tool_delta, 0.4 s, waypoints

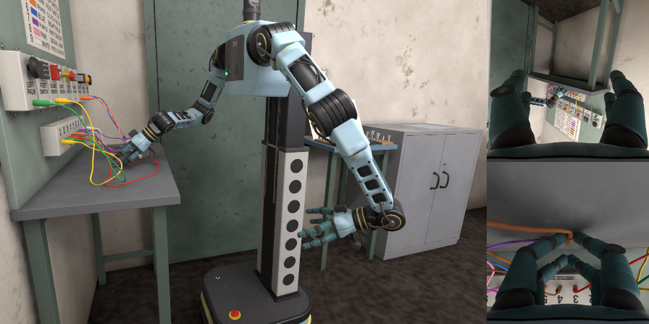R -463 255 1026, -72 65 -24, 30 -2 -95, 8, tips 18 -10 130, 19 15 131, -19 5 128, -19 -6 129. L 201 378 752, -84 39 38, -36 12 -92, 112, tips 19 66 131, 19 -66 131, -19 -66 131, -19 66 131. Base. Camera 1101, 1 24 97, 100 -2 0

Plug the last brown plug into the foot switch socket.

R497522447485500485492t500514493i500476489m500484491r500517491 L499500500500500500500t500500500r500500500 B500500500
